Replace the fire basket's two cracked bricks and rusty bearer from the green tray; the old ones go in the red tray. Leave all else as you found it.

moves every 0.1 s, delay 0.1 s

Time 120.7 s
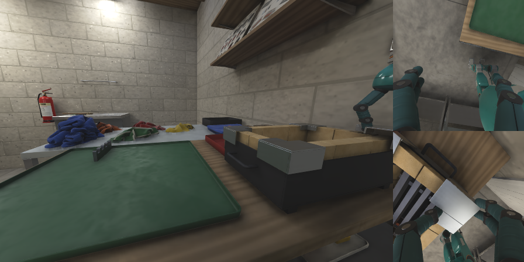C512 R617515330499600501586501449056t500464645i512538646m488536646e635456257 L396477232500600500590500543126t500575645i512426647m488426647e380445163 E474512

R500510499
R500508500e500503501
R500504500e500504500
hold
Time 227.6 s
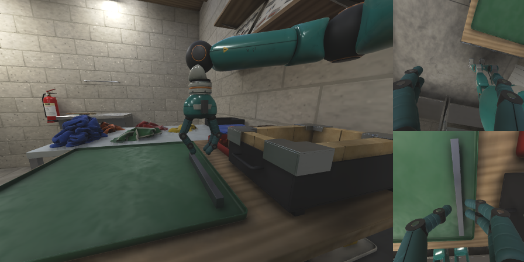C512 R501531339500600500596500527024t500479646i512520646m488520647e574468323 L396477232500600500590500543126t500575645i512426647m488426647e381445163 E474512

R500500500
hold
R500500500t500498500i500503500m500503500
R501507499
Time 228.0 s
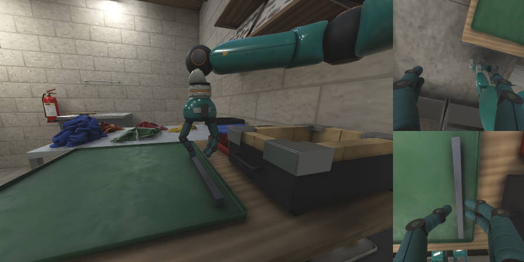C512 R501533339500600500596500528024t500478646i512520646m488520647e574469323 L396477232500600500590500543126t500575645i512426647m488426647e381445163 E474512

R501515498i500502500m500502500
R501523498
R501525499501500501500
R501520500
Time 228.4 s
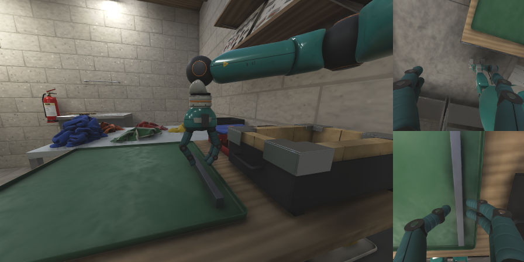C512 R502540338500600500596500527028t500477646i512522646m488522647e574472323 L396477232500600500590500543126t500575645i512426647m488426647e381445163 E474512

R501513500500500500500
hold
R500501500
hold
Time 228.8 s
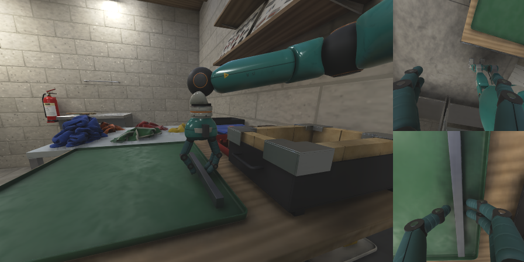C512 R502545338500600501596500527028t500477646i512522646m488522647e575475323 L396477232500600500590500543126t500575645i512426647m488426647e381445163 E474512

R500500500
hold
hold
hold
R500501500
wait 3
Rt500505500i500496500m500494500
hold
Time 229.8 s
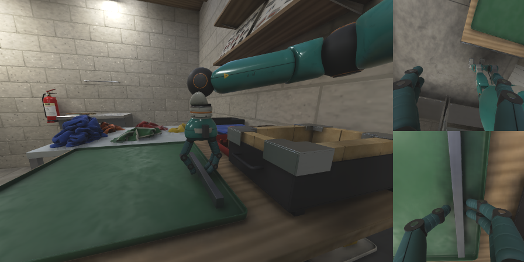C512 R502545338500600501596500527028t500477646i512522646m488522647e575475323 L396477232500600500590500543126t500575645i512426647m488426647e381445163 E474512

Rt500505500i500496500m500494500
Rt500505500i500496500m500494500
Rt500505500i500496500m500494500
Rt500505500i500496500m500499499
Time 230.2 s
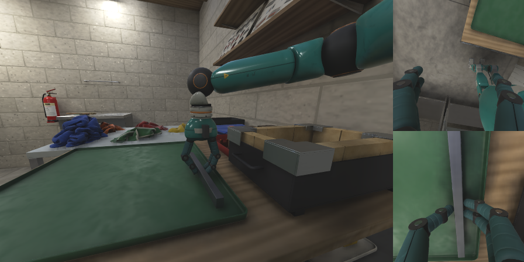C512 R502545338500600501596500527016t500483646i512517646m488516647e575475323 L396477232500600500590500543126t500575645i512426647m488426647e381445163 E474512

Rt500500499i500496500
Rt500507497i500496498m500493497
Rt500520490i500486494m500482493
Rt500531483i500477489m500473488
Rt500533480i500475488m500471486
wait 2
R500494500
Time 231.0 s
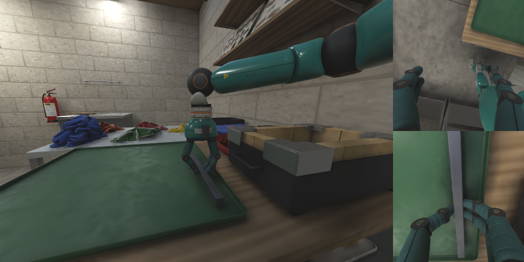C512 R502545338500600501596500528010t500486645i512514646m488514646e575475323 L396477232500600500590500543126t500575645i512426647m488426647e381445163 E474512

R500487500
R500477500500501500500
R501469500500503500500
R504456500501510500500
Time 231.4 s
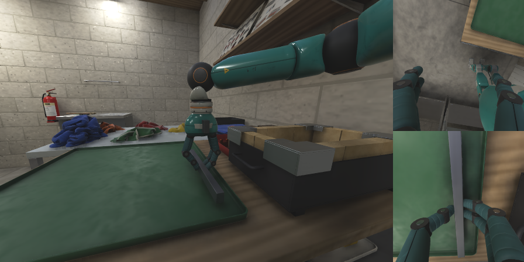C512 R502541338500600500596500527010t500486645i512514646m488514647e575473323 L396477232500600500590500543126t500575645i512426647m488426647e381445163 E474512

R509447500501517499500e510471496
R519446500500522499500
R529450500499525499500
R539456501499528498500
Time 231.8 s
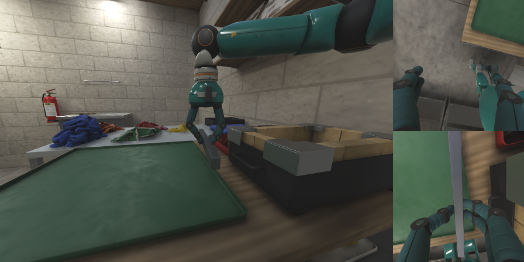C512 R507521338501600501600499504010t500486645i512514646m488514647e580462321 L396477232500600500590500543126t500575645i512426647m488426647e381445163 E474512

R546464502500530498500
R551472502500531498500
R555477502499532498500
R557483502498533498500
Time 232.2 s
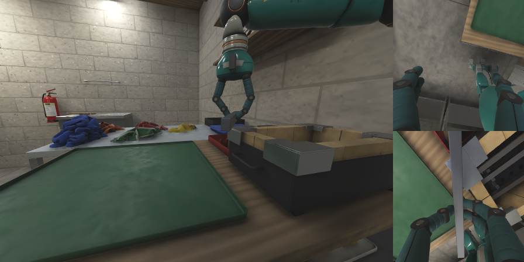C512 R527505339503600499592497460010t500486645i512514646m488514647e595454313 L396477232500600500590500543126t500575645i512426647m488426647e381445163 E474512

R557488501498532498500
R558492502499530498500
R558496502499529499500
R558502501498527499500i500475487
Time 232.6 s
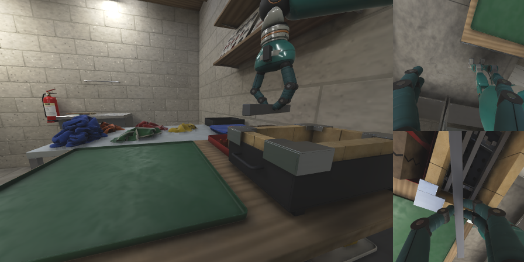C512 R552500340504600495562494422010t500486645i512514646m488514647e611450300 L396477232500600500590500543126t500575645i512426647m488426647e381445163 E474512

R554510501498524499500
R538525500498518499500
R521539499499512499500
R509543497499506499500
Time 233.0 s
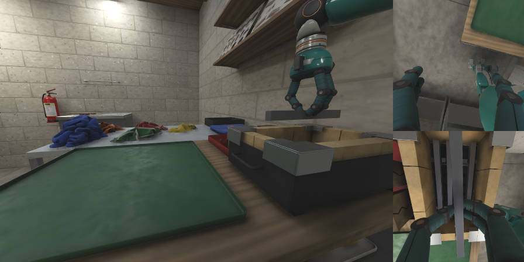C512 R574506340502600491530491405010t500486645i512514646m488514647e621448288 L396477232500600500590500543126t500575645i512426647m488426647e380445163 E474512

R504538495498501499500
R502529494
R501519495
R501508498
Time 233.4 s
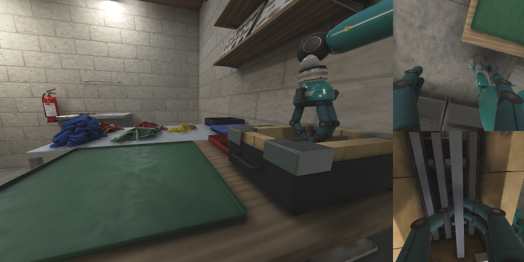C512 R577524338502599488525488404010t500486645i512514646m488514647e621450288 L396477232500600500590500543126t500575645i512426647m488426647e380445163 E474512

hold
hold
hold
hold
R501504500
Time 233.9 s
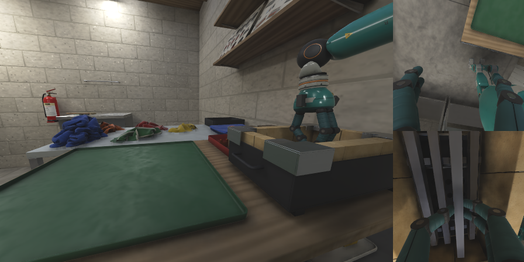C512 R577527338502599489525488404010t500486645i512514646m488514647e621450288 L396477232500600500590500543126t500575645i512426647m488426647e381445163 E474512

R502510500500500499500
R501511500
R500508500
R500506500
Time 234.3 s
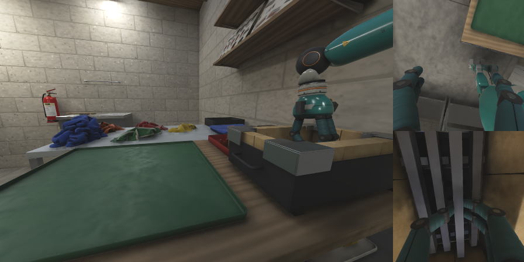C512 R578532338503599488525488404010t500486645i512514646m488514647e621451289 L396477232500600500590500543126t500575645i512426647m488426647e380445163 E474512

R500506500
R500505500
R499504500
R499502500
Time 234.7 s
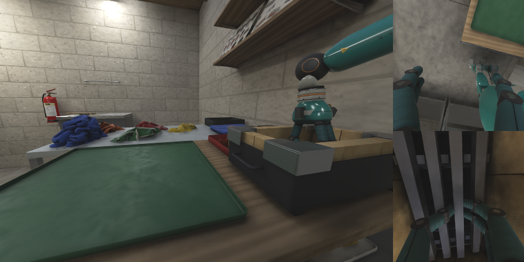C512 R578535338503599489525488404010t500487645i512514646m488514647e621452290 L396477232500600500590500543126t500575645i512426647m488426647e381445163 E474512

hold
hold
R500502501t500524487i500480490m500478490
R500501501t500509496i500493497m500492497
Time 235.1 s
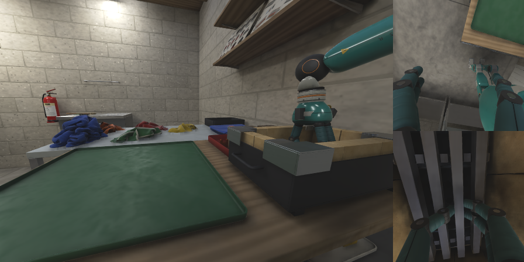C512 R578535338503599489525489404010t500487644i512514646m488514647e621452290 L396477232500600500590500543126t500575645i512426647m488426647e381445163 E474512

R500499500t500499500i500501500m500501500
R499498501t500498500i500501500m500501500
R499497501t500496500i500502500m500502500
R499496501m500501499
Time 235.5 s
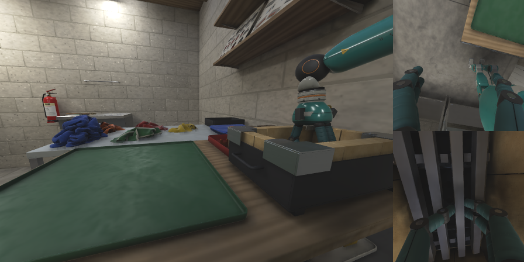C512 R578535338503599489525489404014t500486644i512518647m488517648e621453290 L396477232500600500590500543126t500575645i512426647m488426647e380445163 E474512

R500490500
R500483500i500500499m500500499
R500472500i500499500m500501500
R500464499t500499501m500501500
